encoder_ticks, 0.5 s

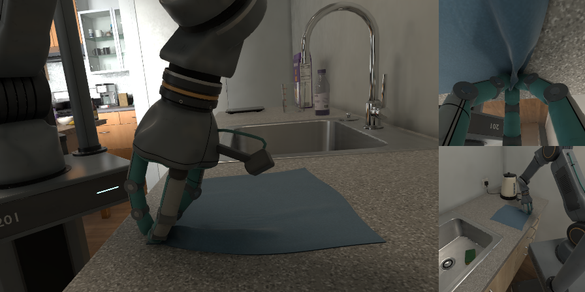R joints -15 40 100 -28 71 85, 477 82 928, -30 -21 -93, 12 -98 18, 3, tips 0 -9 147, 7 6 148, -8 5 149. Torso joints 539. Camera 772 -52 1083, -76 61 -21, 64 76 -9
1875,2507,3184,1731,2859,3020,3,0,-9,147,7,6,148,-8,5,149,539

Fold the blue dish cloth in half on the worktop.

1862,2493,3179,1712,2884,3026,36,0,17,129,-26,-15,119,27,-15,118,538
